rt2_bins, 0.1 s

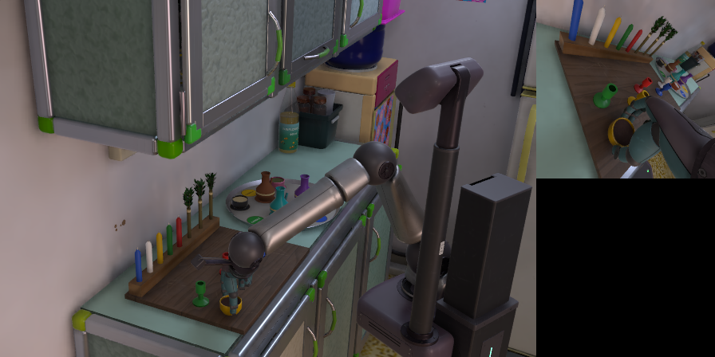R 254 479 40, -1 0 -100, 91 -42 -1, 48, tips 15 14 124, 24 77 125, 6 76 125, -10 40 60, -21 40 54. Base. Camera -867 1236 976, 72 -55 -41, -60 -80 3

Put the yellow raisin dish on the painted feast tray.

0 128 128 128 128 128 128 167 128 128 128 128 128 128 128 128 128 128 129 127 128 129 126 128 128 128
